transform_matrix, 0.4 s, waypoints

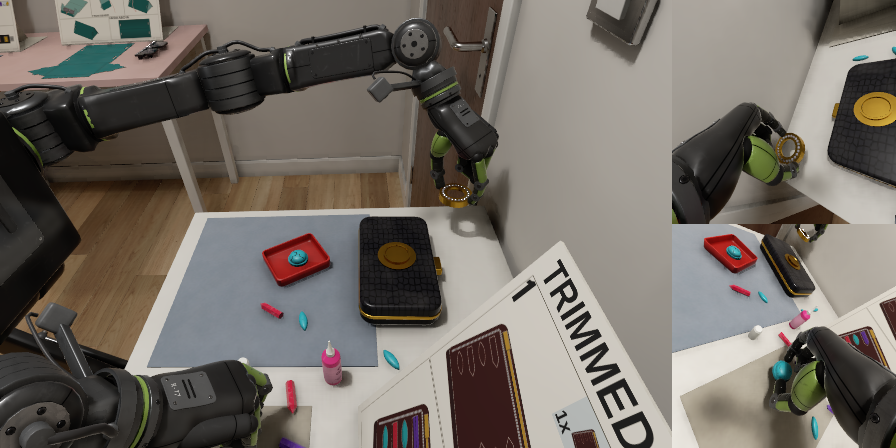R 442 -128 28, 1 0 -100, 76 65 1, 16, tips 17 23 106, 18 65 107, 6 44 67, -10 41 60, -21 41 54. L 704 239 87, 1 0 -100, -78 63 -1, 28, tips 14 -17 124, 15 -76 125, 7 -46 63, -10 -43 56, -22 -42 51. Base. Camera 604 -295 475, -13 74 -66, 99 13 -5
right matrix: -0.646 0.764 0.007 0.442 0.764 0.646 0.004 -0.128 -0.002 0.008 -1.000 0.028; gripper: 0.016; thumb: 0.017 0.023 0.106; index: 0.018 0.065 0.107; middle: 0.006 0.044 0.067; ring: -0.010 0.041 0.060; little: -0.021 0.041 0.054
left matrix: -0.630 -0.776 0.013 0.704 -0.777 0.630 -0.002 0.239 -0.007 -0.011 -1.000 0.087; gripper: 0.028; thumb: 0.014 -0.017 0.124; index: 0.015 -0.076 0.125; middle: 0.007 -0.046 0.063; ring: -0.010 -0.043 0.056; little: -0.022 -0.042 0.051
base: 0.000 0.000 0.000

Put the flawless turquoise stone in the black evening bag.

right matrix: -0.635 0.772 0.004 0.458 0.772 0.635 -0.004 -0.044 -0.005 0.001 -1.000 0.063; gripper: 0.015; thumb: 0.017 0.024 0.105; index: 0.018 0.063 0.106; middle: 0.006 0.043 0.067; little: -0.021 0.040 0.055
left matrix: -0.629 -0.777 0.006 0.704 -0.777 0.629 -0.002 0.240 -0.002 -0.006 -1.000 0.087; gripper: 0.013; thumb: 0.015 -0.030 0.122; index: 0.016 -0.065 0.123; ring: -0.010 -0.042 0.056; little: -0.021 -0.041 0.052
